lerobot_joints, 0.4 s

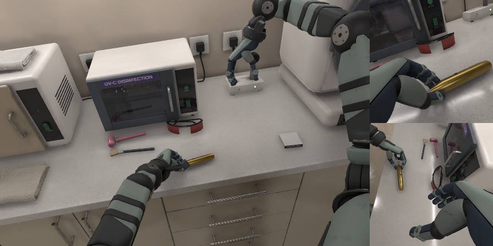R joints 155 30 -27 62 -68 -77 27, 452 -393 237, -42 28 -86, 90 23 -37, 58, tips 13 4 105, 18 74 105, 3 75 105, -10 75 102. L joints 105 6 61 78 11 -6 -28, 545 -165 20, -21 -52 -83, -82 55 -14, 12, tips 13 -26 105, 20 -53 105, 5 -50 105, -9 -34 51. Torso joints 679. Camera 150 226 642, 52 -57 -63, -79 -60 -10
{"right_j1.pos": 155.1, "right_j2.pos": 30.2, "right_j3.pos": -27.4, "right_j4.pos": 61.8, "right_j5.pos": -68.4, "right_j6.pos": -76.8, "right_j7.pos": 26.6, "right_grip.pos": 72, "right_thumb_x.pos": 12.6, "right_thumb_y.pos": 4.1, "right_thumb_z.pos": 104.8, "right_index_x.pos": 17.7, "right_index_y.pos": 74.4, "right_index_z.pos": 105.4, "right_middle_x.pos": 3.4, "right_middle_y.pos": 74.5, "right_middle_z.pos": 105.1, "right_ring_x.pos": -10.4, "right_ring_y.pos": 75.4, "right_ring_z.pos": 102.2, "left_j1.pos": 104.6, "left_j2.pos": 6.0, "left_j3.pos": 60.9, "left_j4.pos": 78.3, "left_j5.pos": 10.7, "left_j6.pos": -6.2, "left_j7.pos": -28.4, "left_grip.pos": 15, "left_thumb_x.pos": 12.7, "left_thumb_y.pos": -26.4, "left_thumb_z.pos": 104.5, "left_index_x.pos": 19.7, "left_index_y.pos": -52.9, "left_index_z.pos": 105.2, "left_middle_x.pos": 5.4, "left_middle_y.pos": -49.8, "left_middle_z.pos": 105.2, "left_ring_x.pos": -8.7, "left_ring_y.pos": -33.6, "left_ring_z.pos": 50.7, "t1.pos": 679.1}

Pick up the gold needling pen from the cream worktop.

{"right_j1.pos": 155.1, "right_j2.pos": 30.2, "right_j3.pos": -27.4, "right_j4.pos": 61.9, "right_j5.pos": -68.4, "right_j6.pos": -76.8, "right_j7.pos": 26.6, "right_grip.pos": 71, "right_thumb_x.pos": 13.1, "right_thumb_y.pos": 4.3, "right_thumb_z.pos": 104.3, "right_index_x.pos": 17.6, "right_index_y.pos": 74.7, "right_index_z.pos": 105.4, "right_middle_x.pos": 3.4, "right_middle_y.pos": 74.3, "right_middle_z.pos": 104.8, "right_ring_x.pos": -10.5, "right_ring_y.pos": 75.6, "right_ring_z.pos": 102.2, "left_j1.pos": 101.4, "left_j2.pos": 5.5, "left_j3.pos": 57.8, "left_j4.pos": 61.3, "left_j5.pos": 6.7, "left_j6.pos": -24.6, "left_j7.pos": -34.5, "left_grip.pos": 0, "left_thumb_x.pos": 13.7, "left_thumb_y.pos": -35.4, "left_thumb_z.pos": 101.5, "left_index_x.pos": 18.9, "left_index_y.pos": -47.7, "left_index_z.pos": 103.7, "left_middle_x.pos": 5.2, "left_middle_y.pos": -45.3, "left_middle_z.pos": 103.1, "left_ring_x.pos": -8.8, "left_ring_y.pos": -35.0, "left_ring_z.pos": 48.2, "t1.pos": 679.1}
